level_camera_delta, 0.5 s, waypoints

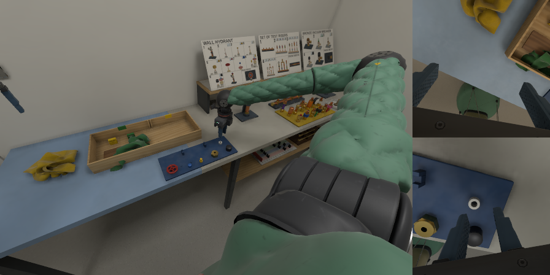R 92 550 659, 0 100 0, 57 -1 82, 33. L -653 263 398, 0 100 0, 74 0 67, 110. Head -42 41. Camera 1409, 0 66 75, 100 0 0

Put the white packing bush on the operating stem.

R492508490499497500500 L500500500500500500500
